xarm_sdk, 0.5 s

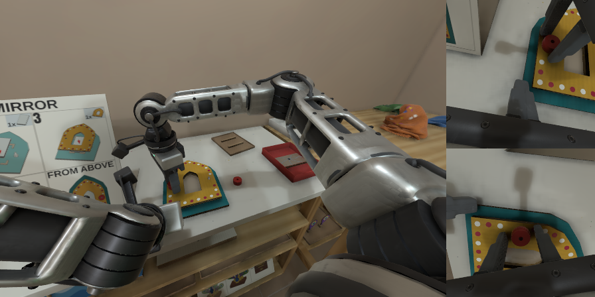R 441 -119 40, 0 0 -100, 100 3 0, 42. L 374 -61 23, 64 -21 -74, -31 -95 0, 0. Base. Head -37 32. Camera 112 -53 342, 68 -51 -53, -60 -80 0
right.set_servo_cartesian([440.9, -119.3, 39.7, 179.8, 0.3, 91.9])
right.set_gripper_position(326)
left.set_servo_cartesian([373.8, -60.9, 22.8, 179.8, -42.3, -18.1])
left.set_gripper_position(0)
base.move(0.0, 0.0, 0.0)
head.move(-36.5, 31.7)

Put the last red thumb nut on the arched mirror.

right.set_servo_cartesian([441.6, -119.4, 53.7, 179.7, 0.1, 92.1])
left.set_servo_cartesian([373.5, -60.6, 20.3, 179.9, -41.9, -18.1])
base.move(0.0, -0.1, 0.0)
